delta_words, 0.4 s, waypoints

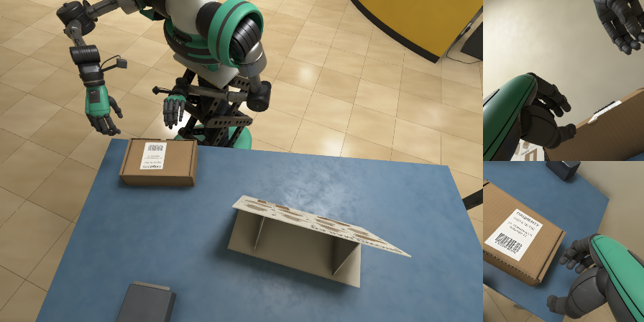R -390 692 564, 13 99 7, 4 7 -100, 50, tips 15 14 124, 21 79 125, 4 80 125, -13 80 121, -28 81 110. L -235 749 614, 0 38 -92, 0 92 38, 18, tips 15 -30 125, 21 -63 126, 4 -63 125, -13 -64 122, -28 -66 109. Base. Camera 1631, 4 85 52, 100 -4 0

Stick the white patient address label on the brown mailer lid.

R left 85 up 28 away 12 tipnear 3 cw 2 tipright 1 close 1t500500500i500500500m500500500r500500500l500500500 L right 0 open 1t500500500i500501501m500500500r500500500l500500500
